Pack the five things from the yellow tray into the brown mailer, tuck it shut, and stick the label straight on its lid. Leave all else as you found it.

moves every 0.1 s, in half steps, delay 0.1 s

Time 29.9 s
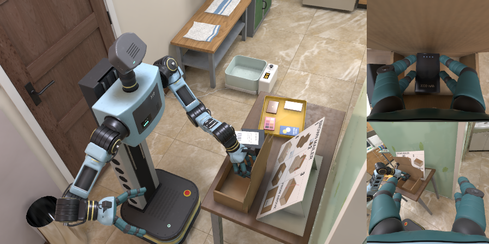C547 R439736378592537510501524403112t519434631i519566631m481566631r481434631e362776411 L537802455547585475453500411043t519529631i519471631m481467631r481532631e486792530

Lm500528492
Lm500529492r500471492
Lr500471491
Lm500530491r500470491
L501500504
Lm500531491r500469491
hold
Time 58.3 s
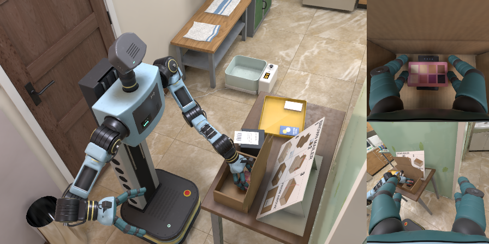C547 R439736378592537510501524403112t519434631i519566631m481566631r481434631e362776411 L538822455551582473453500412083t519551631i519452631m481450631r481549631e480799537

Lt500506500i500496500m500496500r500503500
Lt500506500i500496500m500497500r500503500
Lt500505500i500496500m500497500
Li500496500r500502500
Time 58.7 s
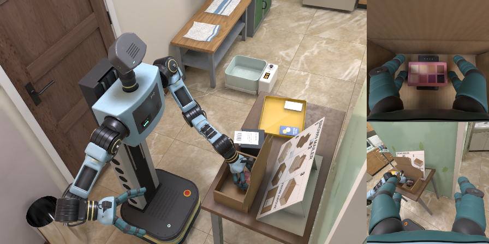C547 R439736378592537510501524403112t519434631i519566631m481566631r481434631e362776411 L538822455551582473453500412094t519558631i519448631m481446631r481552631e480799537

Li500496500m500498500r500502500
Li500496500m500498500r500502500
Li500496500
Lm500498501r500502501
Lm500498500r500502500
Lm500497500r500503500
Lr500503500
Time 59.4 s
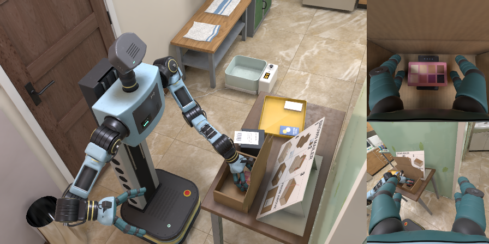C547 R439736378592537510501524403112t519434631i519566631m481566631r481434631e362776411 L538822455551582473453500412104t519560631i519440631m481441631r481557631e480799537

Lr500503500
L499488503
L495464504
L493438509
L493416517
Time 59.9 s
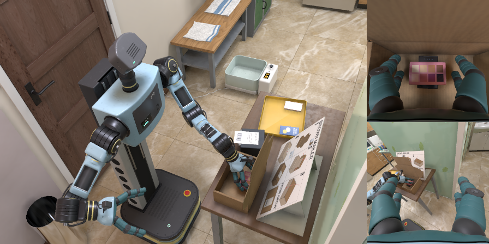C547 R439736378592537510501524403112t519434631i519566631m481566631r481434631e362776411 L538819456551582473453500412104t519560631i519440631m481440631r481560631e480799536

L497402535500498500500e522488497
L504396554
L516402577500494500500
L527412596500494500500
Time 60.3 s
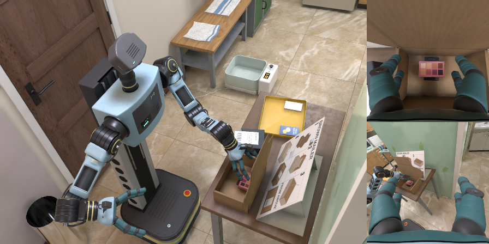C547 R439736378592537511501524403112t519434631i519566631m481566631r481434631e362776411 L538803461551582473454500411104t519560631i519440631m481440631r481560631e482797536

L539428613502492499500
L547444623503490501500
L555462629503490501500e530502555
L562478631502490499500e527504565
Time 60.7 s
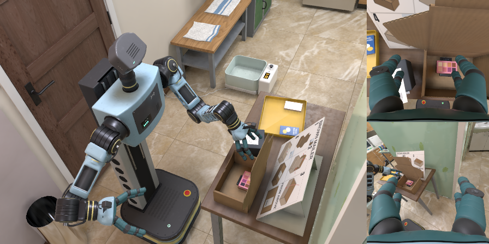C547 R439736378592537511501524403112t519434631i519566631m481566631r481434631e362776411 L544791479552582475458499409104t519560631i519440631m481440631r481560631e486797541

L570496630502490499500e522506571
L578510627502490499500
L584524621502490499500
L590536613502490499500
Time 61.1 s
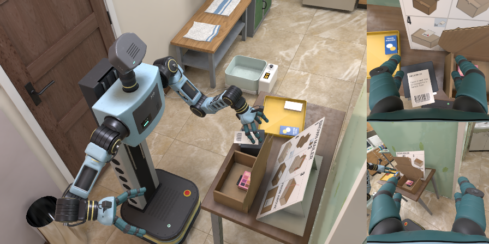C547 R439736378592537511501524403112t519434631i519566631m481566631r481434631e362776411 L556790500553582478462499407104t519560631i519440631m481440631r481560631e490798552

L597546602500490500500
L602552592500490500500
L607558582499490498500e518488538
L612564571501488497500
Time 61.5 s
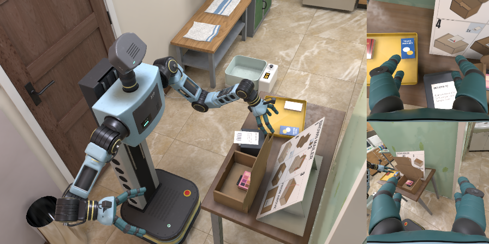C547 R439736378592537510501524403112t519434631i519566631m481566631r481434631e362776411 L572797516553582481467499406104t519560631i519440631m481440631r481560631e491798560

L616568561501488497500
L620570552501490497500
L599560540499492498500
L562538525
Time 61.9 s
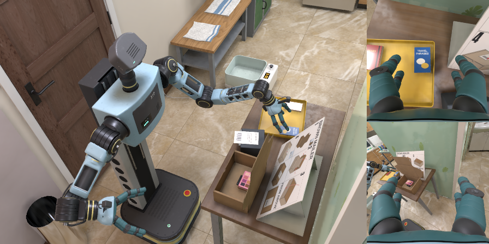C547 R439736378592537510501524403112t519434631i519566631m481566631r481434631e362776411 L591808526554583484472500404104t519560631i519440631m481440631r481560631e496794563

hold
hold
hold
hold
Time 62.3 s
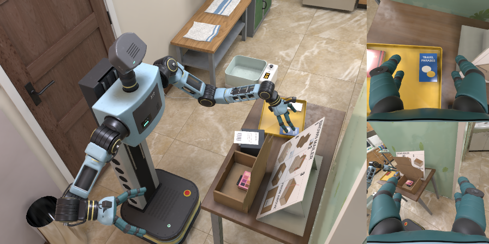C547 R439736378592537510501524403112t519434631i519566631m481566631r481434631e362776411 L597811528555582485474500403104t519560631i519440631m481440631r481560631e499792563

hold
hold
L497502499
hold
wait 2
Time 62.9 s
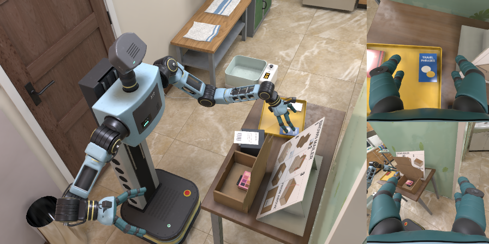C547 R439736378592537510501524403112t519434631i519566631m481566631r481434631e362776411 L597811528555582485474500403104t519560631i519440631m481440631r481560631e499792563

L503510503t500494500i500505500m500506500r500495500
L507518508t500488500i500511500m500512500r500488500
L510524511t500489500i500511500m500512500
L513526512t500490500i500510500m500511500r500489500
L513526512t500496500i500503500m500504500r500496500
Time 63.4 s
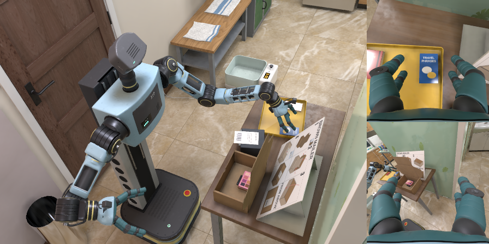C547 R439736378592537510501524403112t519434631i519566631m481566631r481434631e362776411 L598814528555582485474500403086t519550631i519449632m481449631r481551631e499792563

L513526512t500496500i500503500m500504500r500496500
L511526513t500501500i500499500m500500499r500501500
L511526513t500496500i500507500m500507500r500493500
L510526511t500499500i500503500m500501500r500498500
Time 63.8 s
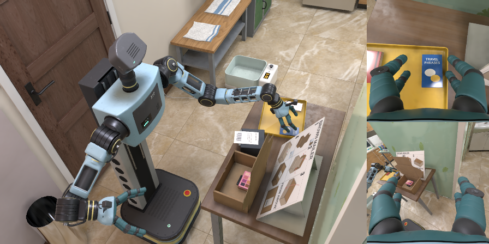C547 R439736378592537510501524403112t519434631i519566631m481566631r481434631e362776411 L600818530555582485474500403077t519546631i519453632m481455631r481546631e500792563

L510526509t500494500i500508500m500509500r500492500
L505528507t500501500i500500499m500498500r500501500
L502528506t500501500m500498500
L499522504
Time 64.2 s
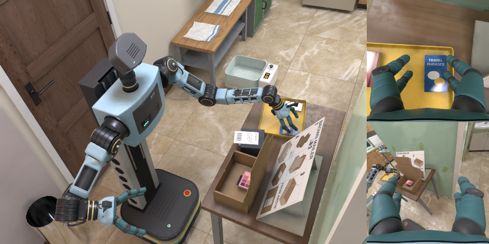C547 R439736378592537510501524403112t519434631i519566631m481566631r481434631e362776411 L602822532555582485474500403068t519542631i519458631m481460631r481541631e500791563

L500514506i500499500
L502506512
L502504518
L504504524
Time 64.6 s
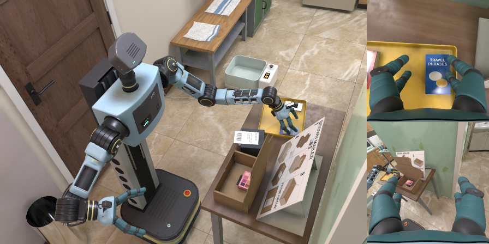C547 R439736378592537510501524403112t519434631i519566631m481566631r481434631e362776411 L602824533555582485474499403072t519544631i519456631m481457631r481545631e499792563

L505504526r500498500
L507504527r500497500
L507504525
L505504520r500496500
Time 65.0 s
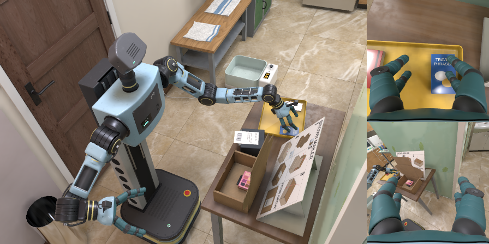C547 R439736378592537510501524403112t519434631i519566631m481566631r481434631e362776411 L603824537555582484474499403072t519544631i519456631m481456631r481547631e500791565

hold
Lr500495500
hold
hold
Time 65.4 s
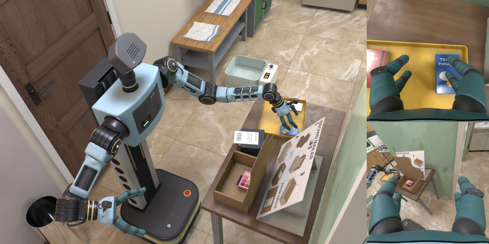C547 R439736378592537510501524403112t519434631i519566631m481566631r481434631e362776411 L603824538555582484474499403072t519544631i519456631m481456631r481545631e500791566

Lr500496500
hold
L501506502
L502508506
L503508516r500497501
L506508523
L507508532
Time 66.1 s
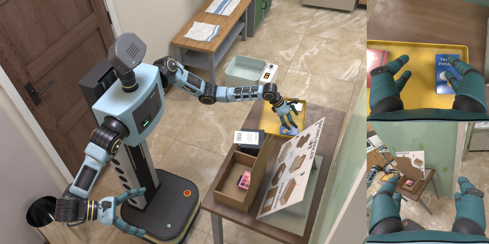C547 R439736378592537510501524403112t519434631i519566631m481566631r481434631e362776411 L603824539555582484474499403072t519544631i519456631m481456631r481545630e500791566

L508508529r500494501
L505508521
Lr500492501
hold
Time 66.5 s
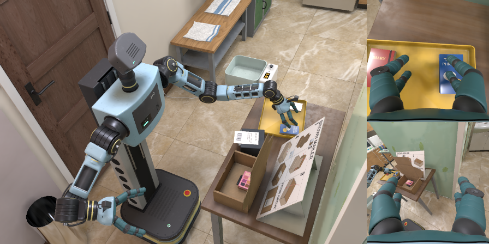C547 R439736378592537510501524403112t519434631i519566631m481566631r481434631e362776411 L604825543555582484474498403072t519544631i519456631m481456631r481547631e500791568

Lr500492501
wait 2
L503510509
L504510518
L505504521
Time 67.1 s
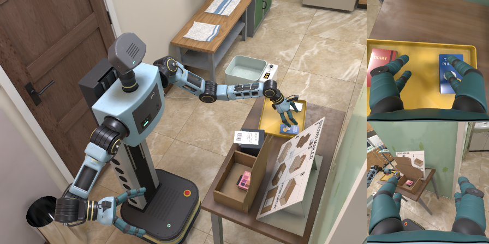C547 R439736378592537510501524403112t519434631i519566631m481566631r481434631e362776411 L605824544555582484474498403072t519544631i519456631m481456631r481545631e501790568

L504494518r500492500
L499490496
L495490472r500493500
L487492451r500502500
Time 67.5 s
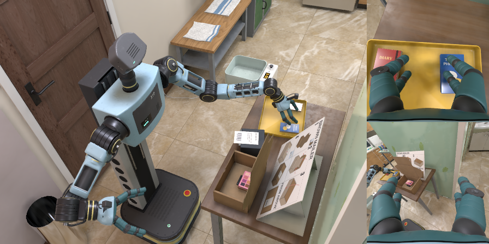C547 R439736378592537510501524403112t519434631i519566631m481566631r481434631e362776411 L605824546555582484474499403072t519544631i519456631m481456631r481540631e501790569

L483494445502498499500r500505500e496506482
L482496443r500506500
L484498442
L486504454
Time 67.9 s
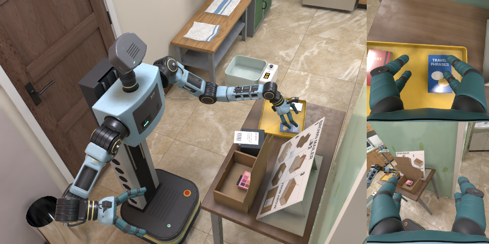C547 R439736378592537510501524403112t519434631i519566631m481566631r481434631e362776411 L603822538555582486475500403072t519544631i519456631m481456631r481542631e500791566

L491512474
L496522489
L499530498
L498528501
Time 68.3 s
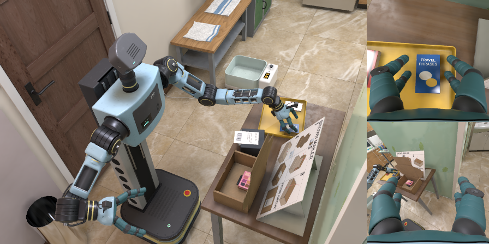C547 R439736378592537510501524403112t519434631i519566631m481566631r481434631e362776411 L602824532555582486475500403072t519544631i519456631m481456631r481544631e500792563

hold
hold
hold
hold
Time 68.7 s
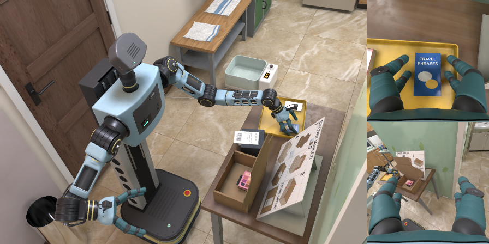C547 R439736378592537510501524403112t519434631i519566631m481566631r481434631e362776411 L601827532555582486475500403072t519544631i519456631m481456631r481544631e499792563

L501504502t500492500i500508500m500508500r500493500
Lt500489500i500512500m500512500r500489500
Lt500489500i500512500m500512500r500489500
Lt500499500i500503500m500503500r500497500
Lt500494499i500510499m500510499r500490499
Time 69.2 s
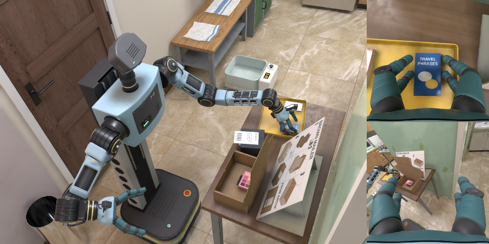C547 R439736378592537510501524403112t519434631i519566631m481566631r481434631e362776411 L602827532555582486475500403053t519534631i519465631m481464631r481537631e499792563

Lt500489497i500517496m500519496r500481496
Lt500483496i500525494m500527494r500473494
Lt500503501i500496501m500503500r500497500
Lt500508502m500503500r500495500
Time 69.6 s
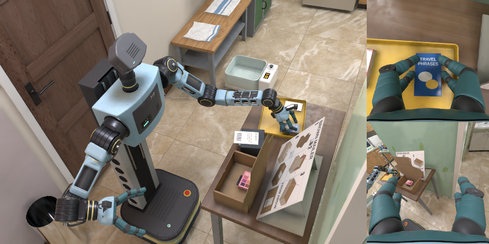C547 R439736378592537510501524403112t519434631i519566631m481566631r481434631e362776411 L602827532555582486475500403026t519523629i519481628m481466631r481535631e499792563

Li500485503m500504500
Lm500505500r500493500
Lm500506500r500492500
Lm500507500r500491500
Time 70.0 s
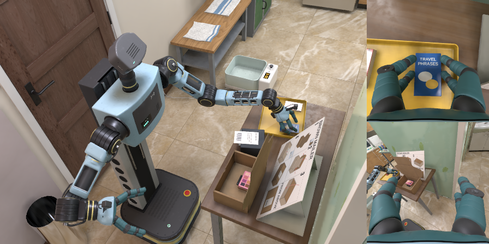C547 R439736378592537510501524403112t519434631i519566631m481566631r481434631e362776411 L602827532555582486475500403045t519531631i519470631m481465631r481536631e499792563

L499502503m500508499r500491499
L498494501m500509499r500490499
L495474498m500510499r500489499
L487450494
L474432486500502500500m500511499r500488498
L457422475500504500500m500512499r500487498
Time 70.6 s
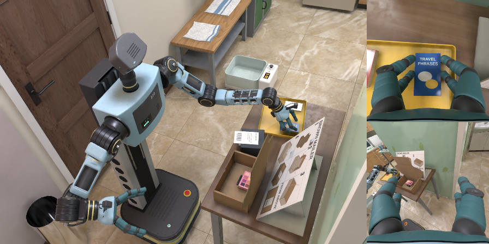C547 R439736378592537510501524403112t519434631i519566631m481566631r481434631e362776411 L601823531555582486475500403046t519531631i519469631m481465631r481535632e499792563

L438418462m500513499
L420418452500506500500m500514498r500487498
L406426444500506500500r500486498e477518493
L396434439498508501500m500515497r500485497e475518490
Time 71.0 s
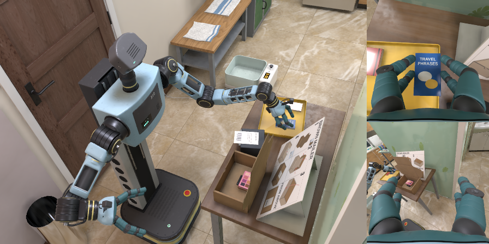C547 R439736378592537510501524403112t519434631i519566631m481566631r481434631e362776411 L592810526555582485473500404046t519531631i519469631m481465632r481534632e497794563

L392444434499508503500m500516497e475518483
L390452426499508503500r500484497e474518475
L388460422501508502500m500517497e476516468
L390468415501508502500r500483497e477512464
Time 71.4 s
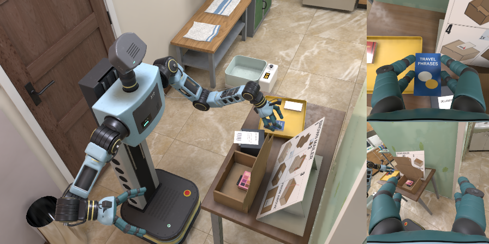C547 R439736378592537510501524403112t519434631i519566631m481566631r481434631e362776411 L573799513555582482469500405046t519531631i519469631m481465632r481534631e491798559

L393476410501508502500m500518496r500482496
L397484404499508503500m500519496
L403492398499510503500r500481496
L411498391498510501500m500520496
